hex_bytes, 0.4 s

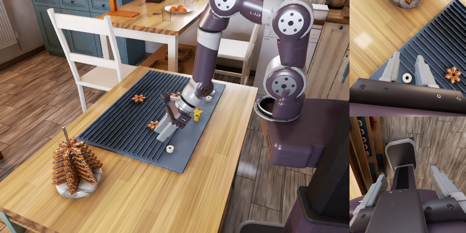R 632 419 795, 0 100 0, 99 0 -14, 94. L -46 582 696, -60 78 -16, -25 0 97, 34. Base. Camera 693, 0 59 81, 100 -1 0

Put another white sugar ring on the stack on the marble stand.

8008008008008008000004FB86587873D8058FA9AE800800800
